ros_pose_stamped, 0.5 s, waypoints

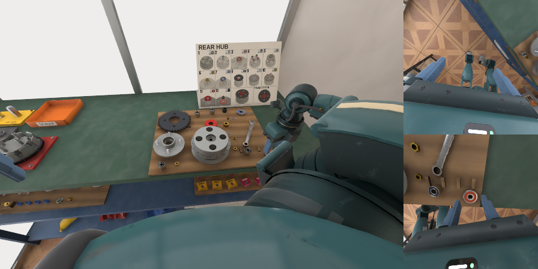R 201 -461 55, 0 0 -100, -28 -96 0, 47. L 377 177 261, 0 0 -100, 0 -100 0, 110. Base. Head -38 47. Camera 92 -49 485, 54 -42 -73, -61 -79 0
right_pose: {position: {x: 0.2006, y: -0.4613, z: 0.0553}, orientation: {x: 0.990, y: -0.142, z: 0.001, w: 0.001}}
right_gripper: {position: 0.0466}
left_pose: {position: {x: 0.3774, y: 0.1768, z: 0.2609}, orientation: {x: 1.000, y: 0.001, z: 0.000, w: 0.000}}
left_gripper: {position: 0.1100}
base: {forward: 0.0000, left: 0.0000, turn_left: 0.000}
head: {pan: -0.662, tilt: 0.814}

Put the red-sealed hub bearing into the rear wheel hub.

right_pose: {position: {x: 0.2015, y: -0.4605, z: 0.0286}, orientation: {x: 0.990, y: -0.142, z: 0.001, w: 0.000}}
base: {forward: -0.0002, left: 0.0000, turn_left: 0.000}
head: {pan: -0.659, tilt: 0.813}
